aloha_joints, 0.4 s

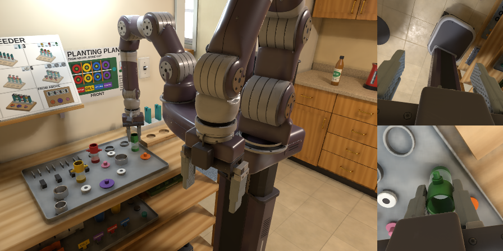R joints 80 38 45 97 50 0 -19, 111 -481 953, 0 0 -100, -93 37 0, 35. L joints 17 -12 27 129 0 36 0, 279 255 1214, -1 0 -100, 29 -96 0, 94. Torso joints 915. Base. Camera 551 548 1538, -54 -73 -42, -81 58 3
[0.297, -0.203, 0.473, 2.249, -0.003, 0.627, 0.002, 1.00, 1.398, 0.667, 0.783, 1.690, 0.880, -0.001, -0.329, 0.37, 0.915, 0.000, 0.000, 0.000]

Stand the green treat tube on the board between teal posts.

[0.297, -0.203, 0.473, 2.250, -0.004, 0.627, 0.003, 1.00, 1.450, 0.750, 0.485, 1.900, 0.743, 0.002, -0.451, 0.27, 0.915, 0.000, 0.000, 0.000]
